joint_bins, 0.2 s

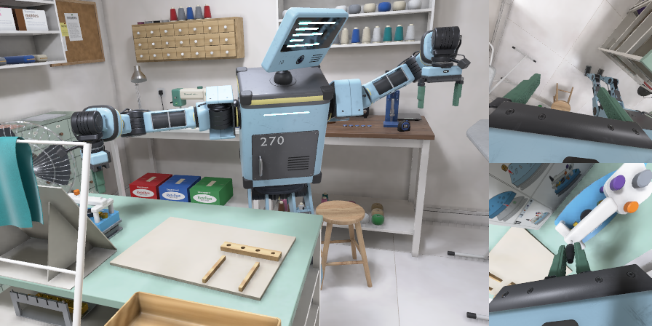R joints 92 84 -56 80 86 -104 49, 404 -637 1047, 0 1 -100, -82 -58 0, 16. L joints 39 112 9 107 120 -108 20, 315 484 1226, 0 0 -100, 0 -100 0, 110. Torso joints 452. Base. Camera 1521 -241 1460, -95 5 -31, 7 100 -5

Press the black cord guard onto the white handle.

126 129 127 127 128 131 127 0 128 128 128 128 128 128 128 255 128 128 128 128
